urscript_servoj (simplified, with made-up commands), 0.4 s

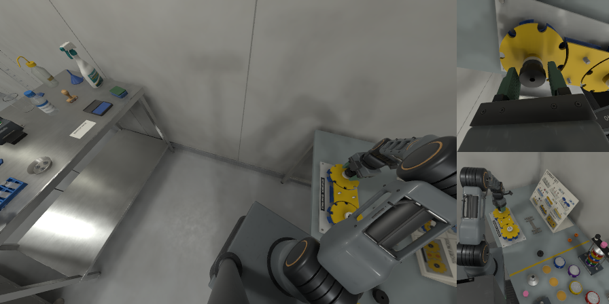R joints 13 41 95 1 44 38, 539 -110 956, 0 1 -100, -78 -62 0, 51. Torso joints 588. Base. Camera -3 204 1600, 43 28 -86, 55 -84 0
servoj([0.2289, 0.7210, 1.6594, 0.0098, 0.7634, 0.6615])
rq_move(117)
set_torso([0.588])
set_base([0.000, 0.000, 0.0000])

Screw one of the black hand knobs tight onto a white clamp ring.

servoj([0.2269, 0.7217, 1.6564, 0.0018, 0.7692, -0.3167])
